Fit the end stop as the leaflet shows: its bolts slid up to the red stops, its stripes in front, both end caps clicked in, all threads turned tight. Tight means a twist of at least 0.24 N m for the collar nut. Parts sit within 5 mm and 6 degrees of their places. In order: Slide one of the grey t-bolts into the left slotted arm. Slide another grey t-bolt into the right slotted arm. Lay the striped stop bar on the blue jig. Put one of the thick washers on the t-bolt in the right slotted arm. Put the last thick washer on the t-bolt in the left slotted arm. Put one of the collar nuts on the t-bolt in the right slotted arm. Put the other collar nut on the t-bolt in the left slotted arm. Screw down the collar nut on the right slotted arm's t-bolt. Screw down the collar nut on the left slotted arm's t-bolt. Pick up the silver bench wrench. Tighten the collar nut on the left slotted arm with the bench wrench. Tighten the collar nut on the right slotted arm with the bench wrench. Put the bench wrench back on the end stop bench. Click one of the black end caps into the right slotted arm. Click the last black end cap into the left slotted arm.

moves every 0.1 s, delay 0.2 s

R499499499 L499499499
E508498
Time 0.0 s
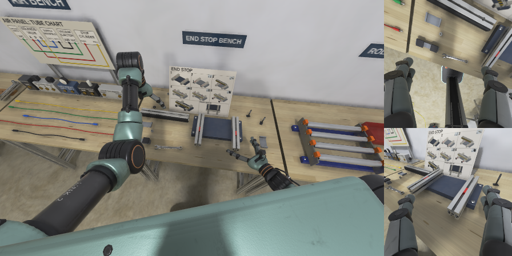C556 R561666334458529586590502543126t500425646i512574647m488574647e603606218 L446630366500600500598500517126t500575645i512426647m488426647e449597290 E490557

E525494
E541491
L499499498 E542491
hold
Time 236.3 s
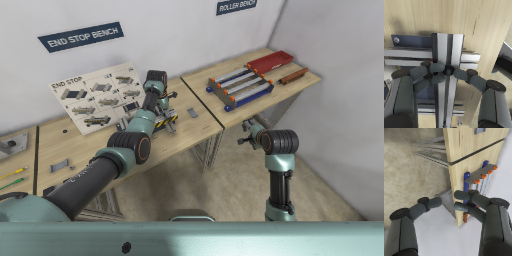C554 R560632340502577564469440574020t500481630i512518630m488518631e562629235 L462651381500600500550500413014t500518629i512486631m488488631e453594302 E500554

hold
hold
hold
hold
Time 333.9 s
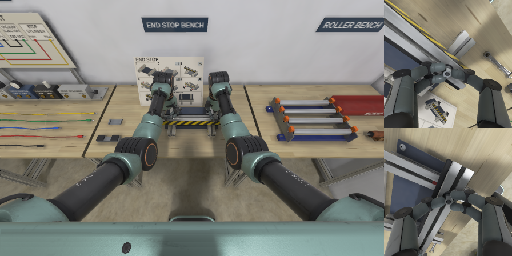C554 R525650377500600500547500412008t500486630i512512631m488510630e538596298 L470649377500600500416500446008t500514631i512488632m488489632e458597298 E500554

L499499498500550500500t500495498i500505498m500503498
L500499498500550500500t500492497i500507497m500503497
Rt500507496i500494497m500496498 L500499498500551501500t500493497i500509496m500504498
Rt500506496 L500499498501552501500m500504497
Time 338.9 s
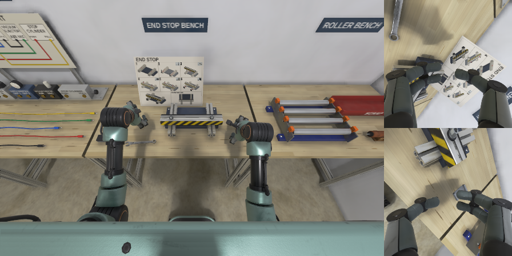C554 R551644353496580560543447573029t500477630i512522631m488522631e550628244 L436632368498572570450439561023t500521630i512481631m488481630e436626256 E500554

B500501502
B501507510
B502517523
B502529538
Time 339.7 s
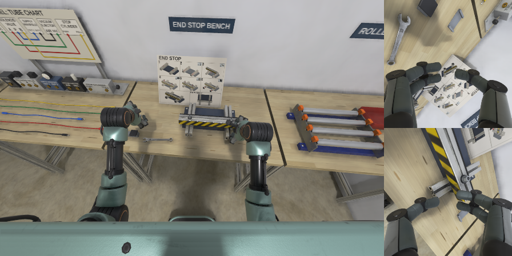C554 R550644353496580560543447573029t500477630i512522631m488522631e549628244 L435632368498572570450439561023t500521630i512481631m488481630e435626256 E500554

B502556577
B502553573
B502549567
B502543559
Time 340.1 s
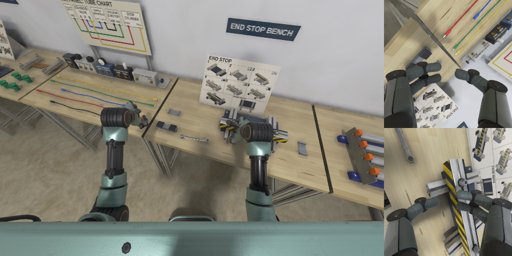C554 R551644353497580560543447573029t500477630i512522631m488522631e550628244 L436632367498572570450439562023t500521630i512481631m488481630e437626256 E500554

B502534547
B502523533
B501512518
R505500499 L505497499
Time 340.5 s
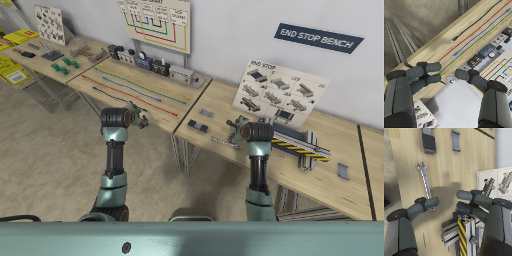C554 R552644353497580560543447573029t500477630i512522631m488522631e552628244 L437632367499572570450439562023t500521630i512481631m488481630e438626256 E500554

hold
hold
hold
hold
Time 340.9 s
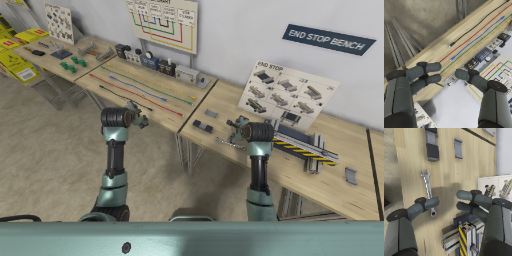C554 R551644353496580560543447573029t500477630i512522631m488522631e549628244 L436631368498572570450439561023t500521630i512481631m488481630e435626256 E500554

R498502499497500500500
R500506500493500499500
R501513501487500499500
R499519501481500499500
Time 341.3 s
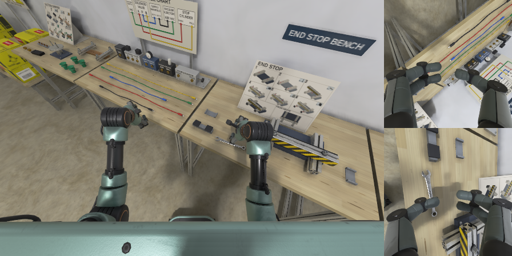C554 R551646353497584555543451576029t500477630i512522631m488522631e550628246 L436631368498572570450439561023t500520630i512481631m488481630e436626257 E500554

R498525501475500498500
R497528502471499498500
R498527502472499498500
R499523501476500499500
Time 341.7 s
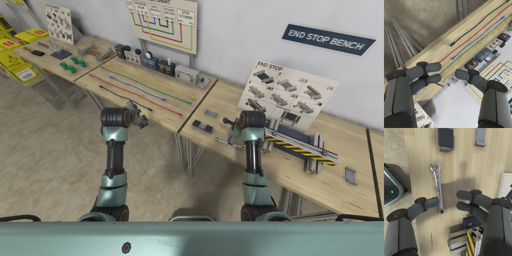C554 R550657353499598522541480589029t500477630i512522631m488522631e550625262 L436632368498572570450439561023t500521630i512481631m488481630e436626256 E500554

R500516500483500499500
R500509499490500499500
hold
R499500498499500500500
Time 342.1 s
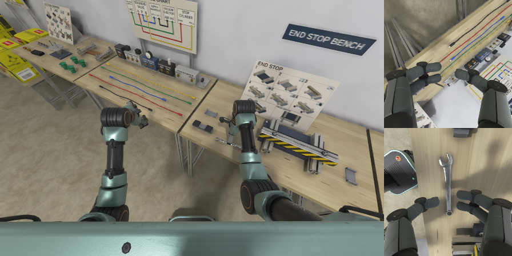C554 R550664353500600501541499591029t500477630i512522631m488522631e551619274 L436632367498572570450439561023t500520630i512481631m488481630e436626256 E500554

hold
hold
hold
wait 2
R501505500
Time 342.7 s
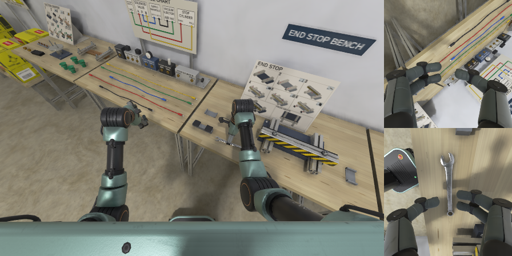C554 R550664353500600500541500591029t500477630i512522631m488522631e551619274 L436632367498572570450439561023t500521630i512481631m488481630e436626256 E500554

R502512500
R504522501500499500500
R504528501
R503525500
R501517499
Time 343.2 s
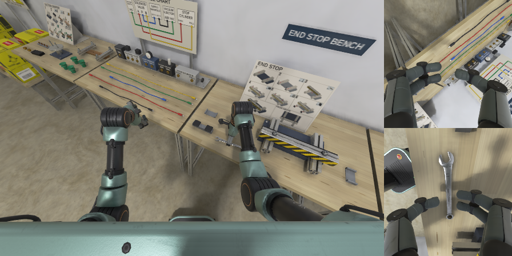C554 R551672354500600500540500591029t500477630i512522631m488522631e552619274 L436631367498572570450439561023t500521630i512481631m488481630e436626256 E500554

R500508499
hold
hold
hold
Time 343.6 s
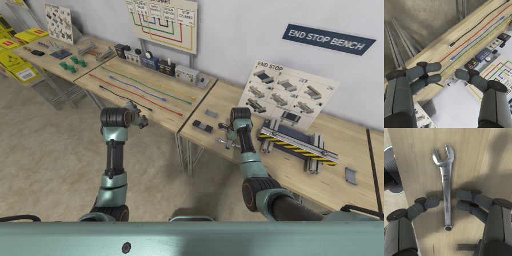C554 R551677354500600500541500591029t500477630i512522631m488522631e553619274 L436631367498572570450439561023t500521630i512481631m488481630e436626256 E500554

R500500499500500501500
R499501499
R499503499
R499503499
R500503499
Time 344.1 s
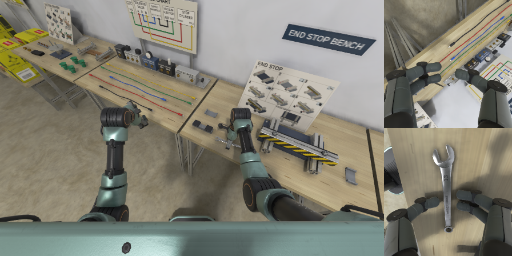C554 R551678354500600500541500591029t500477630i512522631m488522631e553619274 L436631367498572570450439561023t500521630i512481631m488481630e436626256 E500554

R500503499
R500499499
hold
hold
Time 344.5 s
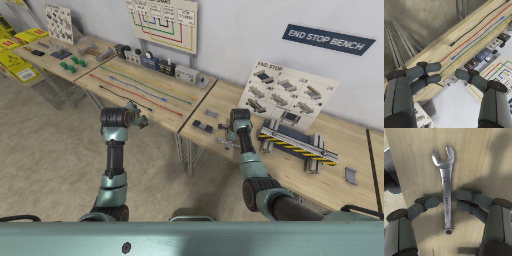C554 R551679354500600500541500591028t500477629i512522630m488522630e553619275 L436631368498572570450439561023t500521630i512481631m488481630e436627256 E500554

hold
hold
hold
Rt500505500i500496500m500496500
Rt500506500i500495500m500495500
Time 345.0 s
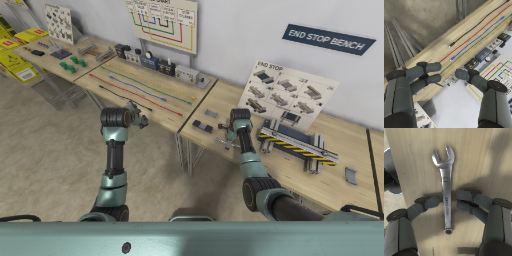C554 R551678354500600500541500591028t500477630i512522630m488522631e553619274 L436631367498572570450439561023t500521630i512481631m488481630e436626256 E500554

Rm500495500
Rt500503500i500495500m500495500
R501500499t500502500i500495500m500495500
Rt500502500i500495500m500495500
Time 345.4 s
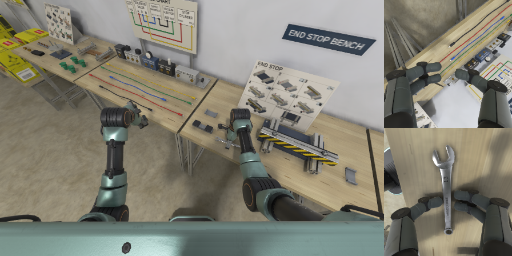C554 R551678354500600500541500591018t500482630i512517630m488517630e553619274 L436631367498572570450439561023t500521630i512481631m488481630e436626256 E500554

Rt500503500i500495500m500495500
R500501499t500503500i500495500m500495500
Rt500504500i500495500m500495500
R500500499t500499500i500500501m500500501
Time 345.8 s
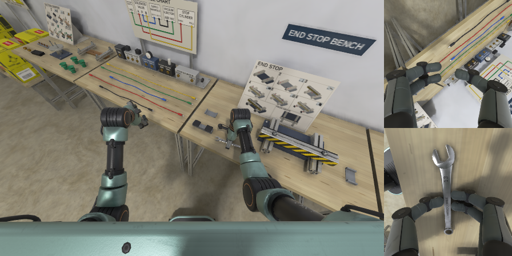C554 R551679354500600500541500591009t500485630i512511631m488511631e553619274 L436631368498572570450439561023t500521630i512481631m488481630e436626256 E500554

Rt500502498i500498499m500498499
Ri500498498
Rt500504498i500497498m500497498
Ri500497499
Rm500498499
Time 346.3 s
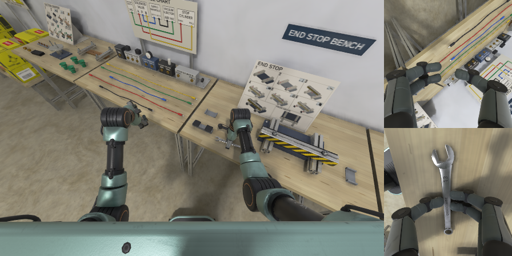C554 R551679354500600500541500591009t500485629i512511630m488510630e553619274 L436631367498572570450439561023t500521630i512481631m488481630e436626256 E500554

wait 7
R500496499
R500491499
R500482499
R501472500501497500500
R505466503502485498500t500504499i500496498m500496499
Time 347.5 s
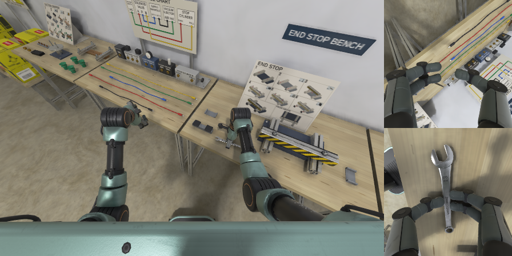C554 R551674354500600500540500592008t500485629i512510631m488510630e553619274 L436631367498572570450439561023t500521630i512481631m488481630e436626256 E500554

R511465507504472495500
R517465510507463491500t500505498i500495498m500495498
R523465511510460489500t500506497i500495497
R532466512509458490500t500507496m500495497
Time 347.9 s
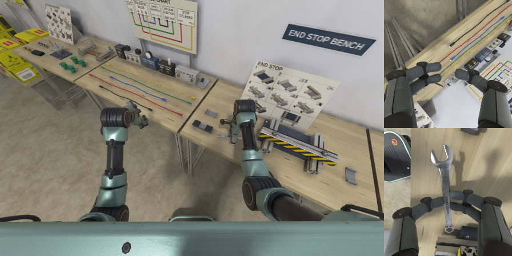C554 R555661357505600507507493599008t500485630i512510631m488510631e553619275 L436631367498572570450439561023t500521630i512481631m488481630e436626256 E500554

R541468515505458493500i500494497m500494497
R548473517500459500500
R553477519496460505500t500508495i500493496m500493496
R555480517494461507500
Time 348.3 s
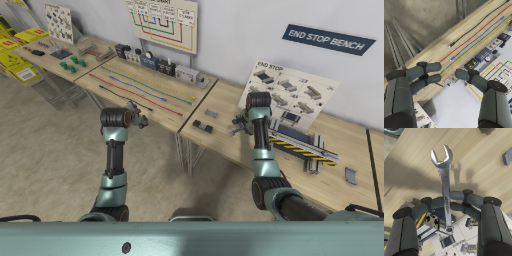C554 R571649364506598519449487585007t500485630i512510631m488510631e567617278 L436631367498572570450439561023t500520630i512481631m488481630e437626256 E500554

R555482516494461506500t500509495
R554486515494460502500
R551491514495460499500t500510494i500492495m500492495
R537502509497469498500
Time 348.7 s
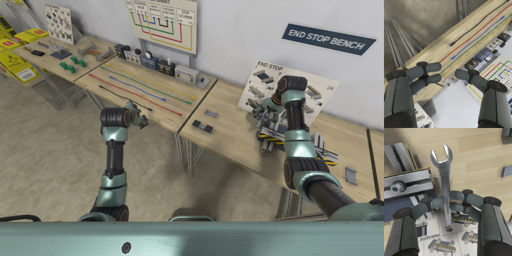C554 R595642371490599506409488540007t500486630i512510631m488510631e586603289 L436631367498572570450439561023t500520630i512481631m488481630e436626256 E500554

R522512504499482498500
R509516500500492498500
R503514498
R499508498
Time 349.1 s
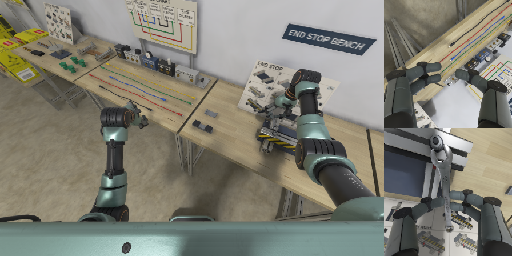C554 R604646373490600502402490518007t500486630i512510631m488510631e589594295 L436631367498572570450439561023t500520630i512481631m488481630e436626256 E500554

hold
hold
hold
hold
hold
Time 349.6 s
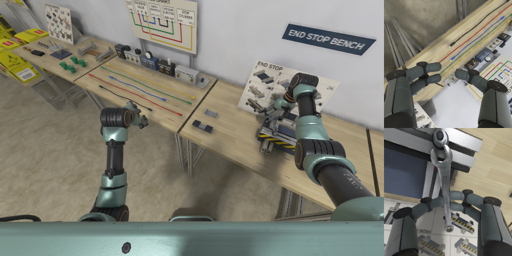C554 R604648373491600502402491518007t500486630i512510631m488510631e588595295 L436631367498572570450439561023t500520630i512481631m488481630e436626256 E500554

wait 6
R498498498
hold
hold
hold
R500499499500501500500
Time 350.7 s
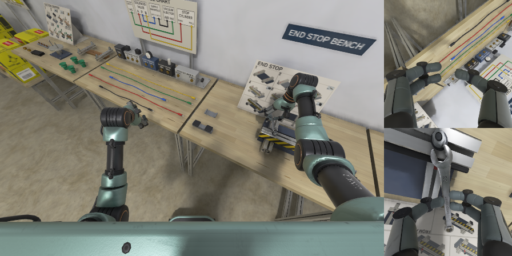C554 R604648373491600502402491518007t500486630i512510631m488510631e588595295 L436631367498572570450439561023t500520630i512481631m488481630e436626256 E500554

R502498497500504500500
R503498496500506500500
R503498495499507500500
R502498496499505500500
R501498495500503500500
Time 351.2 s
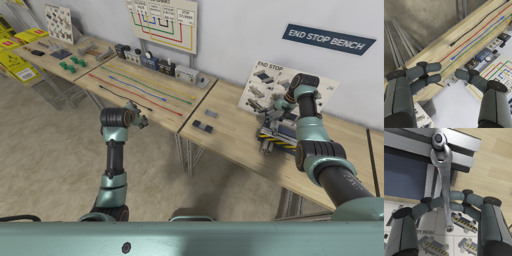C554 R605648372491600502404491526007t500486630i512510631m488510631e589596294 L436631367498572570450439561023t500521630i512481631m488481630e436626256 E500554

R500498494
R499499493
R499499492
R500498493
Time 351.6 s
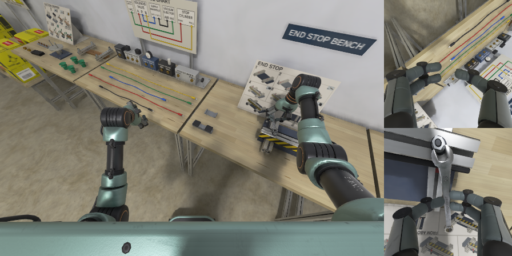C554 R605648370491600502404491528007t500486630i512510631m488510631e590597292 L436631367498572570450439561023t500521630i512481631m488481630e436626256 E500554

R500498494
R500499494
R500499494
R500498495
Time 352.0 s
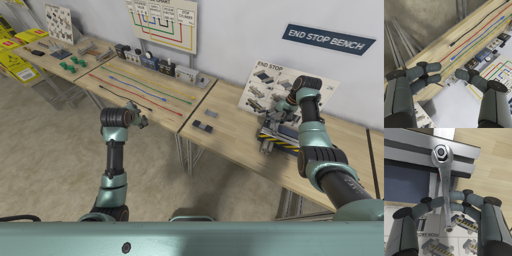C554 R605648368491600502404491528007t500486630i512510631m488510631e591599290 L436631367498572570450439561023t500521630i512481631m488481630e436626256 E500554

R499498495
R499499495500500500500
R499498498
hold
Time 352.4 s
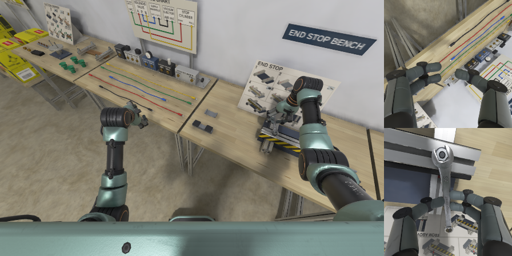C554 R605648367491600503404491528007t500486630i512510631m488510631e591599288 L436632367498572570450439562023t500521630i512481631m488481630e436626255 E500554

hold
hold
hold
hold
R502498497500504500500
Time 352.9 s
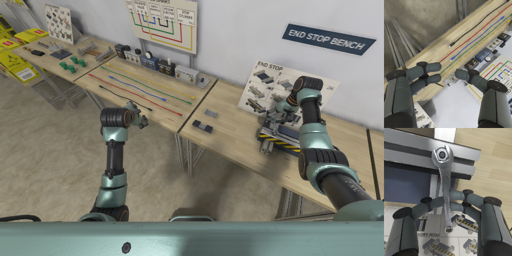C554 R605648368491600503404491528007t500486630i512510631m488510631e591599289 L436631367498572570450439561023t500520630i512481631m488481630e436626256 E500554

R504498496500509500500
R507498495501514500500
R510499493500517500500
R511498492500519500500
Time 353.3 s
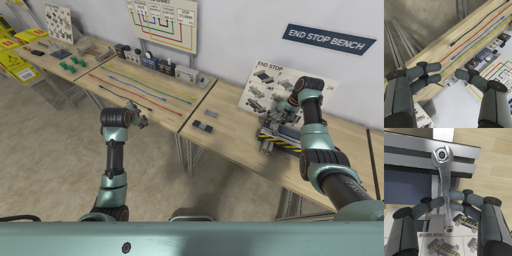C554 R607648367492600504408491539007t500486630i512510631m488510631e593600288 L436631367498572570450439561023t500520630i512481631m488481630e436626255 E500554

R511498491500521500500
R510499490500520500500
R509498489500521500500
R508498489500520500500
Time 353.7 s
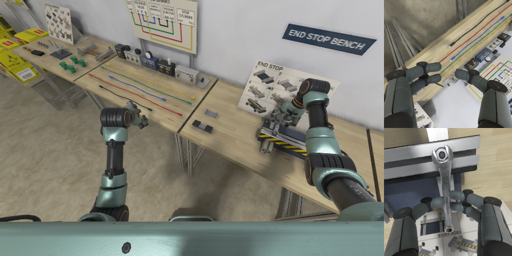C554 R612648365493600506422491562007t500486630i512510631m488510631e596600284 L436631367498572570450439561023t500521630i512481631m488481630e436626255 E500554

R508499488500521500500
R507499487500520500500
R506498486500520500500
R505498486500520500500
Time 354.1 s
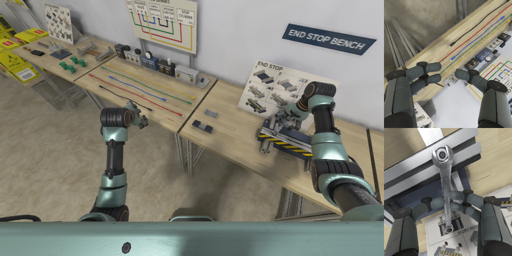C554 R616648361495600508446490584007t500486630i512511631m488510631e600602280 L436631367498572570450439561023t500521630i512481631m488481630e436626255 E500554

R505499486500521500500
R504499485500520500500
R503498485500520500500
R502498485500520500500
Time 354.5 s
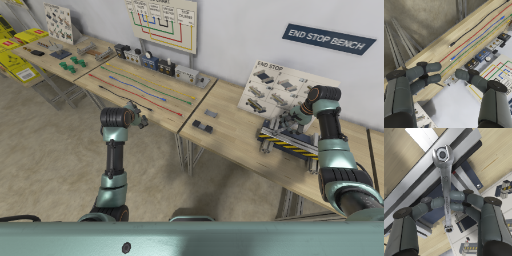C554 R618648356498600510473490596007t500486630i512511631m488510631e603603274 L436631367498572570450439561023t500521630i512481631m488481630e436626256 E500554

R501499485500520500500
R500499485500520500500
R499498484500520500500
R498498484500520500500
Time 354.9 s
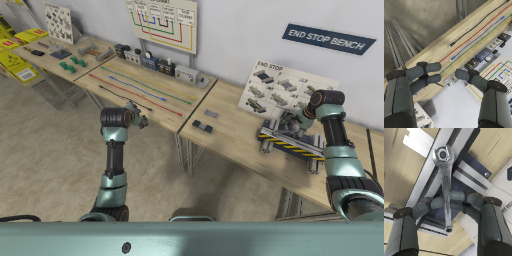C554 R619648352500600510497490599007t500486630i512511631m488510631e606604268 L436631367498572570450439561023t500521630i512481631m488481630e436626256 E500554

R497499484500520501500
R496498485500520501500
R495498485499520500500
R494498485499520500500
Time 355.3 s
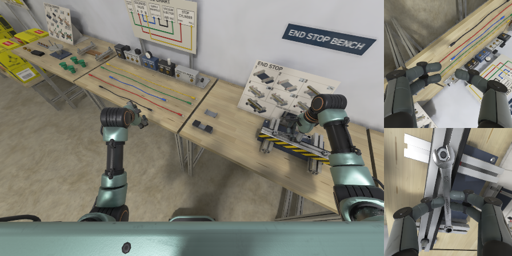C554 R618648346503599510529490595007t500486630i512511631m488510631e609604263 L436631367498572570450439561023t500521630i512481631m488481630e436626256 E500554

R493498486500520500500
R492499486500520500500
R492498486500520500500
R491498486500520501500
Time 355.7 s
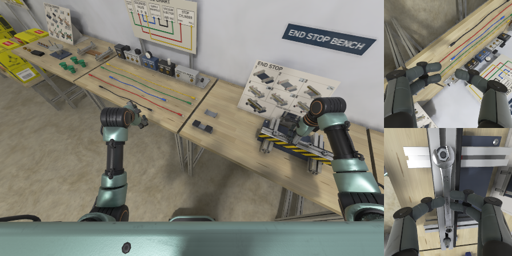C554 R616648342506599508555490583007t500486630i512511631m488510631e610605259 L436631367498572570450439561023t500521630i512481631m488481630e436626256 E500554

R490498487500520501500
R489499488500520500500
R489498489500519500500
R490498490500516501500
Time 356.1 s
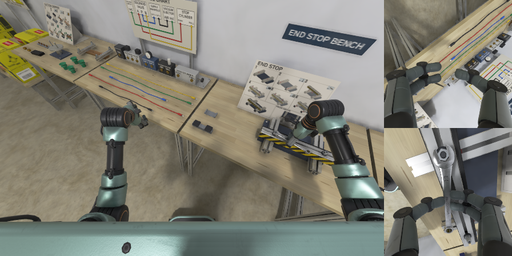C554 R613648338508599507576490564007t500486630i512511631m488511631e610606256 L436631367498572570450439561023t500521630i512481631m488481630e436626256 E500554

R492498492499512501500
R494499494499506500500
R497498496500502500500
hold
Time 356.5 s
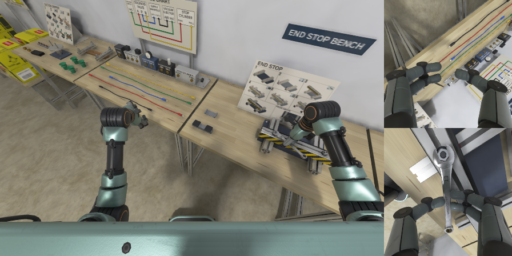C554 R611648336509600505584490553007t500486630i512511631m488511631e609607255 L436631367498572570450439561023t500521630i512481631m488481630e436626255 E500554

hold
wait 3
R499498498500497500500
R501498499500494500500
R501498499500495500500
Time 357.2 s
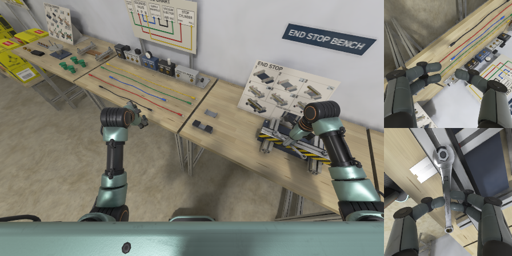C554 R611648336508600505584490554007t500486630i512511631m488511631e609607255 L436631367498572570450439561023t500521630i512481631m488481630e436626256 E500554

R500498498500497500500i500489493m500490494
hold
hold
hold
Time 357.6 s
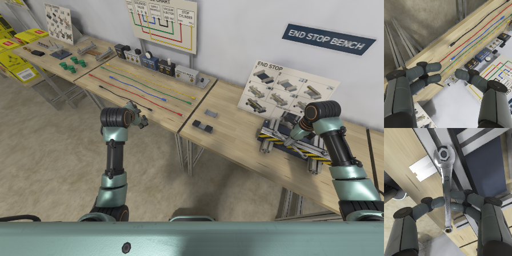C554 R612648337508600505582490557007t500486630i512511631m488510631e610607255 L436631367498572570450439561023t500521630i512481631m488481630e436626256 E500554

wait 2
R502499495
R506498492
R509496489
R510491489500498500500
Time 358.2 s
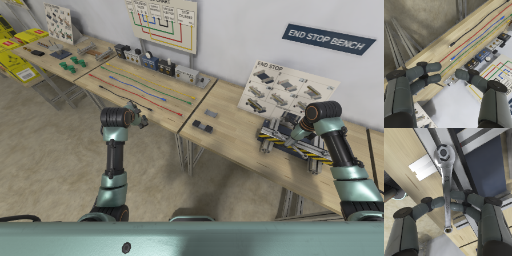C554 R613648335508600505582490557007t500486630i512511631m488510631e612605254 L436632367498572570450439561023t500521630i512481631m488481630e436626256 E500554

R509483491500493500500
R507476496499485500500
R507482500497471500500
R507491503496459500500
